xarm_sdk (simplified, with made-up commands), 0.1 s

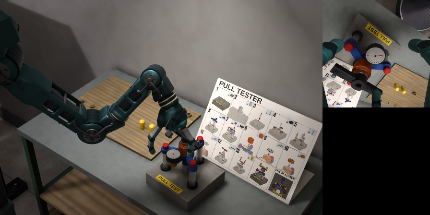R 368 -384 238, 0 0 -100, 0 100 0, 124, tips 0 -67 152, 58 33 153, -67 39 150. Base. Camera -565 -1063 1271, 63 49 -61, 61 -80 -1
arm.set_servo_cartesian([368.4, -383.9, 238.1, -179.9, 0.1, 179.7])
arm.set_gripper_position(713)
arm.move_thumb(0.0, -67.1, 152.4)
arm.move_index(57.9, 33.4, 152.7)
arm.move_middle(-66.8, 38.5, 150.4)
base.move(0.0, 0.0, 0.0)

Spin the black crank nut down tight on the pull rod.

arm.set_servo_cartesian([375.3, -380.1, 266.0, -179.9, 0.1, 180.2])
arm.set_gripper_position(681)
arm.move_thumb(0.0, -65.1, 152.4)
arm.move_index(55.9, 32.4, 152.7)
arm.move_middle(-60.8, 34.5, 152.4)
base.move(-0.1, 0.0, 0.0)
